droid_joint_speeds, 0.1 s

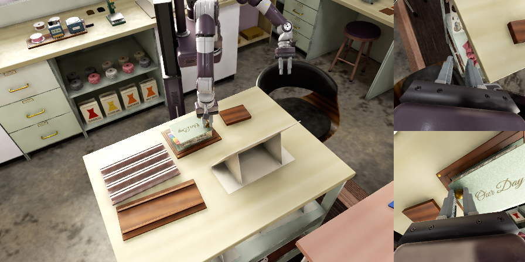R joints 102 31 27 90 1 33 167, -25 -588 81, 1 1 -100, -100 -1 -1, 19. L joints -42 60 17 50 -124 -42 -97, 435 -322 105, -11 -66 -74, -99 17 -1, 30. Torso joints 781. Base. Camera -157 -1487 1011, 6 68 -73, 99 -15 -6

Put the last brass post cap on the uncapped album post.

[-0.04, 0.00, 0.00, 0.00, -0.15, 0.01, 0.06, 0.64, 0.00, 0.00, 0.00, 0.00, 0.00, 0.00, 0.00, 0.68, 0.000, 0.000, 0.000, 0.00]
